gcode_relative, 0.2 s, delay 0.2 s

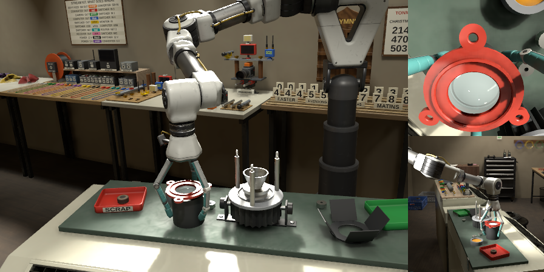R 547 -493 885, 0 0 -100, -37 93 0, 77, tips 0 -45 199, 40 23 199, -38 22 200. Base. Camera 1385 -335 1364, -94 -12 -32, -11 99 -5

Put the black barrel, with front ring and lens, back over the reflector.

G91 G1 X0.5 Y-0.1 Z33.8 A0.0 B0.0 C0.0 S58.5
M100 (thumb) 0.0 2.4 -0.6
M100 (index) -3.1 -2.1 -0.5
M100 (middle) 3.3 -1.8 -0.6
